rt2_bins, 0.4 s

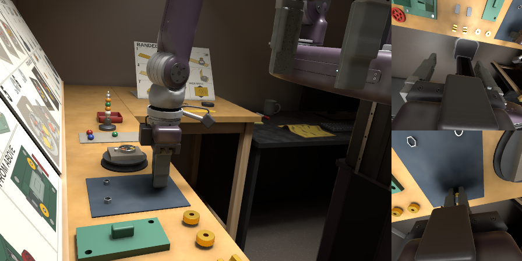R 422 -89 21, 0 0 -100, -7 -100 0, 11. L 357 210 287, 0 0 -100, 0 -100 0, 94. Base. Camera 600 475 304, -39 -88 -28, -92 37 10

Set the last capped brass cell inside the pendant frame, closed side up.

0 131 118 160 128 129 131 234 128 128 128 128 128 128 0 128 128 128
